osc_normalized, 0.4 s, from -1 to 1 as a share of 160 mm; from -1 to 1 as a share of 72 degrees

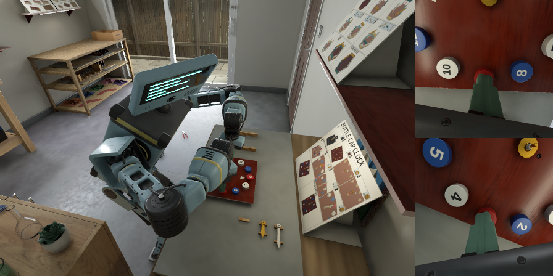R 425 -159 910, 1 -1 -100, 78 63 0, 0. L 433 49 910, 1 0 -100, -98 19 -1, 0. Base. Camera 526 -755 1606, -21 78 -59, 97 24 -3

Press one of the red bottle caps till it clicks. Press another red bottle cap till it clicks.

[0.119, 0.028, 0.173, 0.000, 0.000, 0.000, 0.99, -0.116, -0.029, 0.109, 0.000, 0.000, 0.000, 0.99, 0.000, 0.000, 0.000]
